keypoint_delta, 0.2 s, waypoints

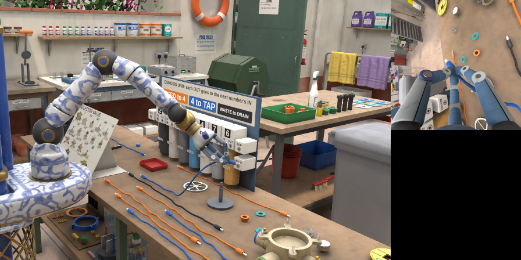R 130 519 1505, 74 64 -23, -61 77 18, 2, tips 0 -9 145, 6 2 148, -11 2 148. Base. Camera 741, 1 26 97, 100 -4 0

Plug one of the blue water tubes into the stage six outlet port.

R484489518505504546509497539t500503499i491495495m511498495 B500500500
